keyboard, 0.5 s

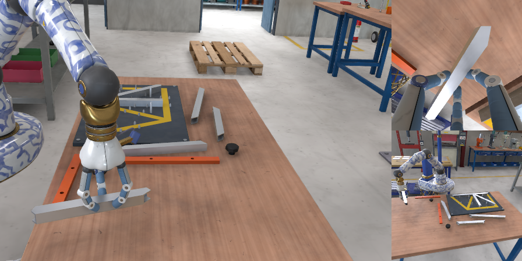R -164 502 718, 0 100 -1, 38 -1 -93, 32, tips 0 -22 147, 21 13 148, -21 14 147. Base. Camera 604, 2 42 91, 100 -6 0

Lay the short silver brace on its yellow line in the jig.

> r19 x15
